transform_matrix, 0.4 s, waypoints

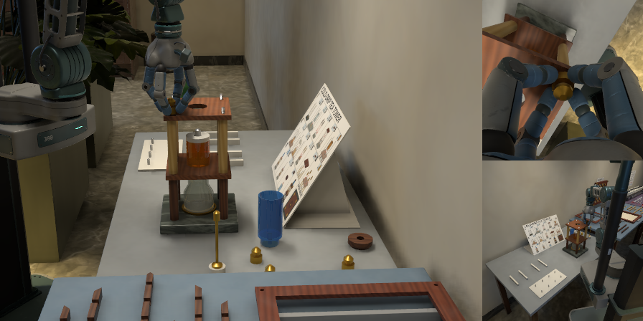R 568 6 1036, 0 0 -100, -97 -24 0, 23, tips 0 -21 156, 22 0 157, 0 21 157, -20 0 157. Base. Camera 1480 -1173 1459, -49 80 -35, 85 52 0
matrix: 0.236 -0.972 0.002 0.568 -0.972 -0.236 0.001 0.006 -0.001 -0.003 -1.000 1.036; gripper: 0.023; thumb: 0.000 -0.021 0.156; index: 0.022 0.000 0.157; middle: 0.000 0.021 0.157; ring: -0.020 0.000 0.157
base: 0.000 0.000 0.000

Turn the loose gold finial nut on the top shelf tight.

matrix: 0.691 -0.723 0.001 0.568 -0.723 -0.691 0.001 0.006 0.000 -0.002 -1.000 1.038; gripper: 0.032; thumb: 0.000 -0.025 0.156; index: 0.026 0.000 0.157; middle: 0.000 0.025 0.157; ring: -0.024 0.000 0.157
